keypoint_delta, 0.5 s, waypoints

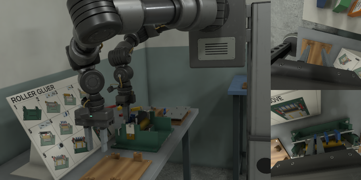R -68 429 1366, -1 100 0, 37 0 93, 7. L -141 365 893, 0 100 0, -93 0 38, 38. Base. Camera 527, -1 21 98, 100 7 0

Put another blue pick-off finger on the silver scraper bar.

R500503500494500486505500514 L500500500 B500500500
